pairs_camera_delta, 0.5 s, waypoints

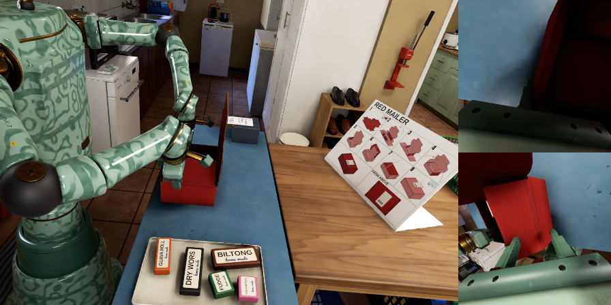R -143 62 894, -6 48 88, -5 87 -48, 61. L -157 14 1157, -6 86 51, 1 51 -86, 9. Base. Camera 628, 12 -86 -50

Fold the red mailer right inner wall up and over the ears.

R: position x=-6 y=+23 z=+43 rotation rx=-10.8 ry=-0.9 rz=-0.7 grip=-8 | L: position x=-1 y=+4 z=+2 rotation rx=+1.0 ry=+0.1 rz=+0.1 grip=-9 | base forward=+0 left=+0 turn_left=+0.0
